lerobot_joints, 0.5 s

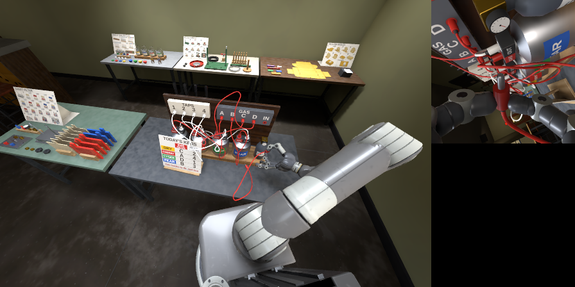R joints 74 56 9 113 47 91 12, 473 -265 1012, 82 55 -16, -37 30 -88, 10, tips 0 -19 157, 30 94 176, 0 15 159, -30 95 176. Torso joints 864. Base. Camera 15 141 1729, 62 -12 -77, -19 -98 0
{"j1.pos": 74.0, "j2.pos": 56.3, "j3.pos": 8.7, "j4.pos": 113.4, "j5.pos": 47.2, "j6.pos": 91.2, "j7.pos": 12.4, "grip.pos": 7, "thumb_x.pos": 0.0, "thumb_y.pos": -18.8, "thumb_z.pos": 156.8, "index_x.pos": 30.3, "index_y.pos": 94.3, "index_z.pos": 176.3, "middle_x.pos": 0.0, "middle_y.pos": 14.8, "middle_z.pos": 159.4, "ring_x.pos": -30.3, "ring_y.pos": 94.8, "ring_z.pos": 176.1, "t1.pos": 864.4, "forward.pos": 0.0, "left.pos": 0.0, "turn_left.pos": 0.0}

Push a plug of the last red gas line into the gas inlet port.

{"j1.pos": 72.8, "j2.pos": 64.8, "j3.pos": 12.3, "j4.pos": 102.0, "j5.pos": 43.6, "j6.pos": 107.7, "j7.pos": 34.7, "grip.pos": 0, "thumb_x.pos": 0.0, "thumb_y.pos": -5.4, "thumb_z.pos": 149.7, "index_x.pos": 30.3, "index_y.pos": 94.6, "index_z.pos": 176.7, "middle_x.pos": 0.0, "middle_y.pos": -7.4, "middle_z.pos": 146.2, "ring_x.pos": -30.3, "ring_y.pos": 93.9, "ring_z.pos": 176.0, "t1.pos": 863.6, "forward.pos": 0.0, "left.pos": 0.0, "turn_left.pos": 0.0}
